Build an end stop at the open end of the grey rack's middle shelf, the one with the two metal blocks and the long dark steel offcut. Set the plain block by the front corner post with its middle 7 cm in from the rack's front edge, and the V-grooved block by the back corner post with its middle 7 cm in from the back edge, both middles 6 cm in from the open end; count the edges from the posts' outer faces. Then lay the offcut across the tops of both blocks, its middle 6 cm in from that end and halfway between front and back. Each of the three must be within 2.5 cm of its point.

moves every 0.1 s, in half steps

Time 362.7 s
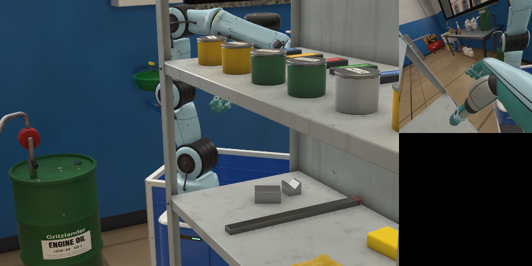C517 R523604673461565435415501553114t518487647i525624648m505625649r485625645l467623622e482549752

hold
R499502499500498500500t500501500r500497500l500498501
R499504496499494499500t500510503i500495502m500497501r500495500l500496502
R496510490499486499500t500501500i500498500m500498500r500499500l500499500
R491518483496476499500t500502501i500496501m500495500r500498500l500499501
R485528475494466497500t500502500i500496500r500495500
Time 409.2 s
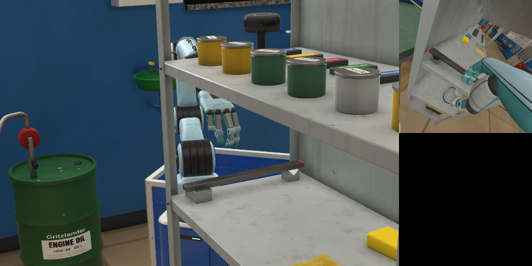C517 R516631676505599487542486410051t518521648i529590649m507590649r488548579l475547571e482587817

hold
hold
hold
hold
hold
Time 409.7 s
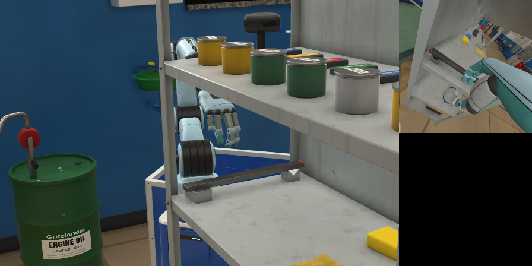C517 R516631676505599487542486410051t518521648i529590649m507590649r488548579l475547571e482587817

done
